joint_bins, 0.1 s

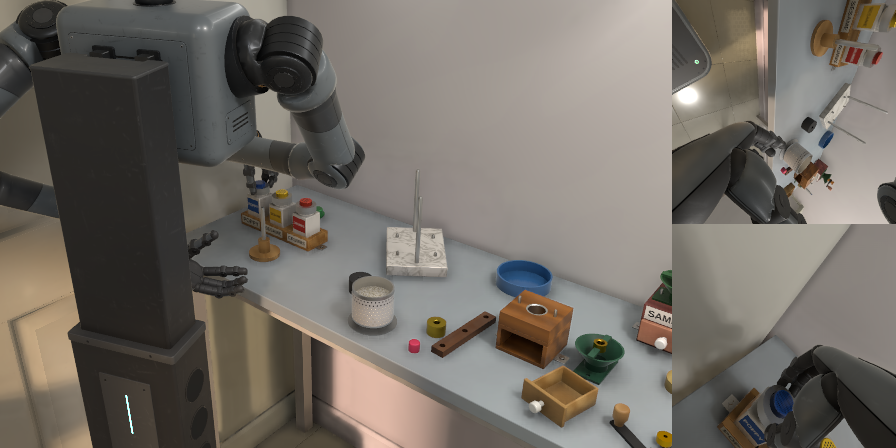R joints 33 12 -68 86 -1 -82 86, 519 60 108, -1 0 -100, 98 -18 -1, 43, tips 16 15 123, 26 76 125, 6 74 124, -14 43 56. L joints -57 30 -41 123 96 -31 42, 100 -67 143, 20 -91 35, -35 27 90, 96, tips 17 13 122, 29 -106 123, 6 -107 125, -18 -107 121. Torso joints 866. Base. Camera -967 -680 818, 84 30 -45, 34 -94 0

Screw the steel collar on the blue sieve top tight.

128 126 128 126 126 126 131 75 128 128 128 128 128 128 128 128 128 128 128 128 128 128 128 128 128 128 128 255 128 128 128 128 128 128 128 128 128 128 128 128 128 128 128 128
